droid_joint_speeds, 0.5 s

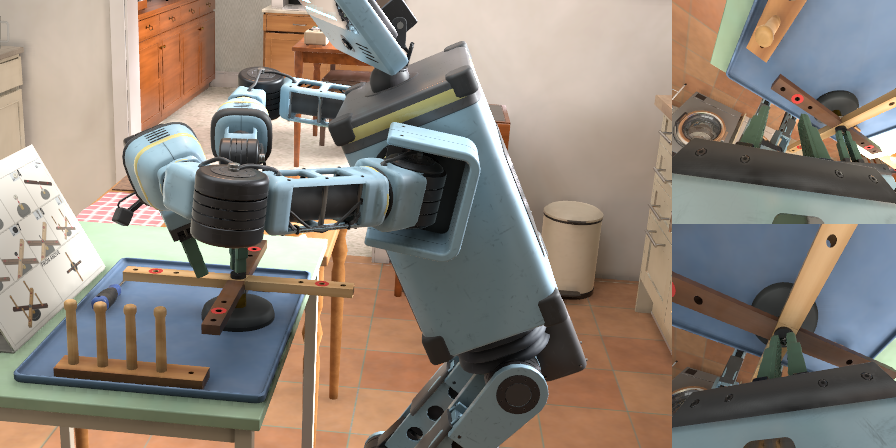R joints 122 13 -101 113 -88 78 -118, 375 3 112, 0 1 -100, 60 -80 0, 10. L joints 125 51 -96 112 116 -91 -95, 403 210 189, -31 -14 -94, 41 -91 1, 42. Torso joints 417. Base. Camera 46 1662 759, 8 -95 -32, -99 -10 4

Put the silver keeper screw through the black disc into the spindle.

[0.00, -0.01, -0.03, -0.01, 0.00, -0.03, 0.78, 1.00, -0.01, 0.00, 0.00, 0.00, 0.00, 0.00, 0.00, 0.62, 0.002, 0.000, 0.000, 0.000]
